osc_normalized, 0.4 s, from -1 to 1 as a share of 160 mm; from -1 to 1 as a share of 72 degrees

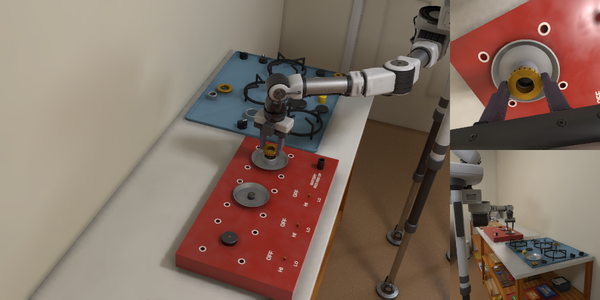R 632 530 111, 0 0 -100, -98 18 0, 47. Base. Camera 316 1848 1164, 26 -74 -62, -93 -36 4

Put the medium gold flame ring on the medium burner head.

[0.001, 0.007, -0.009, 0.000, 0.000, 0.000, 0.21, 0.000, 0.000, 0.000]
